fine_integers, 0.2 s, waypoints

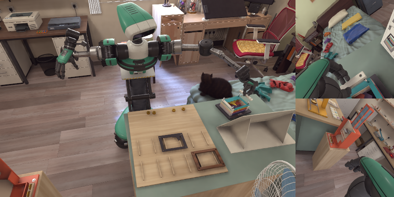R 327 -449 309, 0 0 -100, 76 -65 0, 96, tips 15 -12 123, 21 106 124, 4 106 125, -13 107 122, -28 104 102. L 513 677 123, 0 0 -100, 19 -98 0, 12, tips 14 -34 124, 23 -61 125, 6 -60 125, -10 -43 56, -22 -42 51. Base. Camera 1336 -154 925, -74 13 -66, 18 98 0
32697,-44911,30883,-28515,-13128,-12,9600,1501,-1205,12306,2110,10566,12424,398,10633,12532,-1251,10669,12162,-2812,10437,10222,51345,67725,12253,31276,2921,50,1175,1426,-3387,12403,2324,-6090,12491,611,-6034,12483,-1041,-4311,5570,-2230,-4200,5084,0,0,0

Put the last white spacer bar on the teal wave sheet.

32700,-44932,30871,-28514,-13128,-10,9600,1492,-1200,12307,2112,10562,12425,393,10631,12533,-1256,10666,12164,-2815,10434,10224,51362,67658,12151,31284,2927,75,0,1476,-4397,12103,2279,-5723,12361,573,-5487,12275,-1012,-4242,5576,-2167,-4156,5084,2,0,0
